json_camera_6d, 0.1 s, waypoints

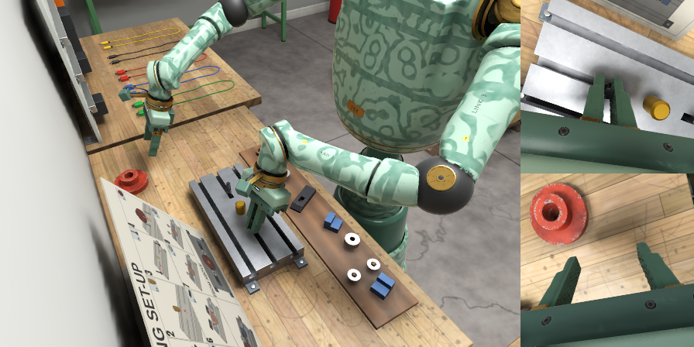R -311 -84 1001, -33 78 53, -39 -62 68, 70. L -16 116 790, -25 84 48, -62 -52 58, 9. Base. Camera 688, -3 -72 -69
{"right": {"position": [-0.311, -0.084, 1.001], "rotation": [-0.861, -0.021, -0.508, -0.386, -0.624, 0.680], "gripper": 0.070}, "left": {"position": [-0.016, 0.116, 0.790], "rotation": [-0.742, 0.154, -0.652, -0.621, -0.525, 0.582], "gripper": 0.009}, "base": [0.000, 0.000, 0.000]}

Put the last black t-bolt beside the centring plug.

{"right": {"position": [-0.310, -0.084, 1.001], "rotation": [-0.861, -0.021, -0.508, -0.386, -0.623, 0.680], "gripper": 0.070}, "left": {"position": [-0.019, 0.112, 0.793], "rotation": [-0.749, 0.147, -0.647, -0.612, -0.527, 0.589], "gripper": 0.000}, "base": [0.000, 0.000, 0.000]}
